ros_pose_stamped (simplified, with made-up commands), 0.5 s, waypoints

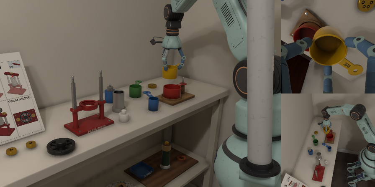R 442 -279 992, 1 -1 -100, 6 -100 1, 69, tips 0 -42 146, 37 21 146, -37 21 146. Base. Camera -201 809 1295, 57 -75 -34, -79 -61 3
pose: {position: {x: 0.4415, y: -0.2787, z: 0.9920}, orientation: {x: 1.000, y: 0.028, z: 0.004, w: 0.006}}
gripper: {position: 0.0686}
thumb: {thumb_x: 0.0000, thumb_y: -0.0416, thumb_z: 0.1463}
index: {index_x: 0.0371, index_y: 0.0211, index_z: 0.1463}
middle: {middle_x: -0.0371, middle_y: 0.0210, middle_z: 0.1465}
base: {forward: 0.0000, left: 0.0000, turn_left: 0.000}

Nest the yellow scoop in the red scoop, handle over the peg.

pose: {position: {x: 0.3980, y: -0.2345, z: 0.9740}, orientation: {x: 1.000, y: 0.018, z: 0.001, w: 0.005}}
gripper: {position: 0.0537}
thumb: {thumb_x: 0.0000, thumb_y: -0.0331, thumb_z: 0.1446}
index: {index_x: 0.0259, index_y: 0.0150, index_z: 0.1439}
middle: {middle_x: -0.0257, middle_y: 0.0146, middle_z: 0.1439}
base: {forward: -0.0003, left: -0.0001, turn_left: 0.000}
